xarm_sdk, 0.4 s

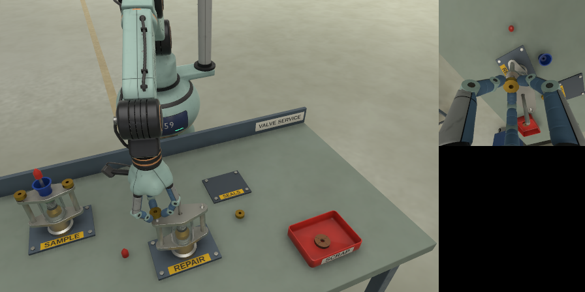R 599 -175 983, 0 -1 -100, -51 86 -1, 23, tips 0 -21 146, 16 9 145, -16 9 145. Base. Camera 1126 -243 1566, -73 31 -61, 40 92 0
arm.set_servo_cartesian([599.2, -174.7, 982.5, -179.5, -0.1, -149.2])
arm.set_gripper_position(137)
arm.move_thumb(0.0, -20.7, 145.7)
arm.move_index(16.5, 9.1, 145.0)
arm.move_middle(-16.2, 9.5, 144.9)
base.move(0.0, 0.0, 0.0)

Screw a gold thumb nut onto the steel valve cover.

arm.set_servo_cartesian([598.1, -174.5, 978.0, -179.5, 0.0, -149.3])
arm.set_gripper_position(49)
arm.move_thumb(0.0, -12.5, 142.5)
arm.move_index(7.1, 2.5, 140.0)
arm.move_middle(-7.3, 3.6, 140.7)
